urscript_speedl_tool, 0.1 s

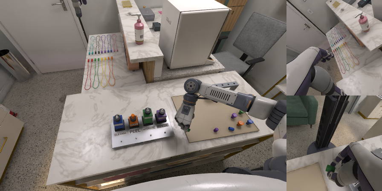R 226 611 281, 21 96 -16, -58 -1 -81, 5, tips 15 32 124, 16 58 126, 7 44 65, -9 40 58, -21 40 52. L -195 128 465, 0 100 0, 20 0 -98, 96, tips 15 12 123, 21 -106 124, 4 -106 125, -13 -107 122, -28 -104 102. Base. Camera 688, 0 77 63, 100 0 0

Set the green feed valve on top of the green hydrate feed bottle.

speedl(in_tool([-0.090, 0.026, -0.087, 0.04, -0.68, -0.10]), a=5) # right
rq_move(255) # right
set_thumb([0.000, 0.000, 0.000]) # right
set_index([0.000, 0.000, 0.000]) # right
set_middle([0.000, 0.001, -0.012]) # right
set_ring([-0.009, 0.007, -0.017]) # right
set_little([0.000, 0.000, 0.000]) # right
speedl(in_tool([0.000, 0.000, 0.000, 0.00, 0.00, 0.00]), a=5) # left
rq_move(0) # left
set_thumb([0.000, 0.000, 0.000]) # left
set_index([0.000, 0.000, 0.000]) # left
set_middle([0.000, 0.000, 0.000]) # left
set_ring([0.000, 0.000, 0.000]) # left
set_little([0.000, 0.000, 0.000]) # left
set_base([0.000, 0.000, 0.00])
